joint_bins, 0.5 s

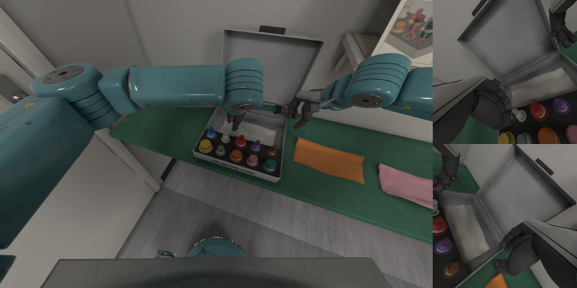R joints 107 65 -95 125 -121 69 -117, 512 -258 154, 1 0 -100, 100 5 1, 30, tips 15 25 124, 21 69 125, 4 69 125. L joints 99 4 -86 99 51 -98 94, 501 -58 154, 0 0 -100, -100 -5 0, 20, tips 15 -29 124, 21 -64 125, 4 -64 125. Torso joints 225. Base. Camera 173 -2 489, 59 0 -81, 0 -100 0

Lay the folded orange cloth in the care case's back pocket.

128 130 128 130 128 128 128 79 128 128 128 128 128 128 128 128 128 128 127 128 129 128 127 129 55 128 128 128 128 128 128 128 128 128 128 133 116 104
